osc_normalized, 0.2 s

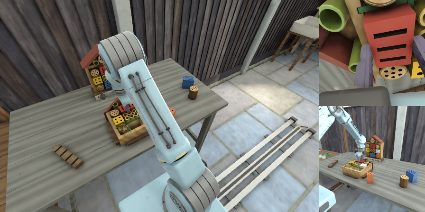R 603 6 101, 0 -1 -100, -100 -1 0, 47. Base. Camera 7 143 716, 57 -35 -74, -53 -85 0

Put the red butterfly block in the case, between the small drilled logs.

[-0.001, 0.000, -0.008, 0.000, 0.000, 0.000, -0.59, 0.000, 0.000, 0.000]
